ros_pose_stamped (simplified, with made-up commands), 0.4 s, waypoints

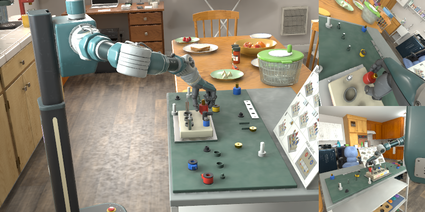R 474 -273 885, -1 0 -100, 97 24 -1, 42, tips 15 18 124, 23 75 125, 6 75 125, -10 40 65, -22 40 58. Base. Camera -216 -1800 1548, 29 88 -36, 94 -33 -5
pose: {position: {x: 0.4738, y: -0.2735, z: 0.8852}, orientation: {x: -0.616, y: -0.788, z: 0.004, w: 0.003}}
gripper: {position: 0.0418}
thumb: {thumb_x: 0.0148, thumb_y: 0.0184, thumb_z: 0.1242}
index: {index_x: 0.0235, index_y: 0.0751, index_z: 0.1249}
middle: {middle_x: 0.0061, middle_y: 0.0753, middle_z: 0.1250}
ring: {ring_x: -0.0101, ring_y: 0.0405, ring_z: 0.0654}
little: {little_x: -0.0218, little_y: 0.0399, little_z: 0.0584}
base: {forward: 0.0000, left: 0.0000, turn_left: 0.000}

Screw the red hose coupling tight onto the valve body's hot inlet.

pose: {position: {x: 0.4758, y: -0.2750, z: 0.8854}, orientation: {x: -0.389, y: -0.921, z: 0.000, w: 0.003}}
thumb: {thumb_x: 0.0146, thumb_y: 0.0180, thumb_z: 0.1242}
index: {index_x: 0.0235, index_y: 0.0747, index_z: 0.1248}
ring: {ring_x: -0.0101, ring_y: 0.0400, ring_z: 0.0657}
little: {little_x: -0.0212, little_y: 0.0395, little_z: 0.0589}
base: {forward: 0.0001, left: 0.0000, turn_left: 0.000}
